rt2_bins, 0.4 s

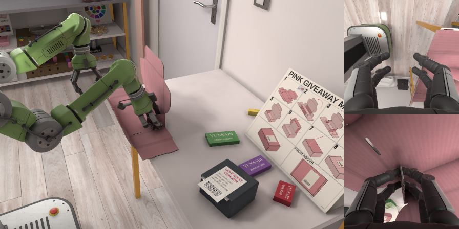R 575 -79 763, 41 -6 -91, 44 89 14, 0, tips 18 -8 143, 18 5 144, -18 6 146, -18 -6 146. L 404 199 807, -3 -17 -98, 100 -5 -2, 50, tips 18 33 147, 18 -33 147, -18 -33 147, -18 33 146. Base. Camera 203 -890 1434, 39 72 -58, 88 -47 2

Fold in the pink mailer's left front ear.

0 127 128 128 128 128 128 255 128 128 128 128 128 128 128 128 128 128 128 128 151 118 107 127 114 127 153 128 128 128 128 128 128 128 128 128 128 128 128 128 128 128
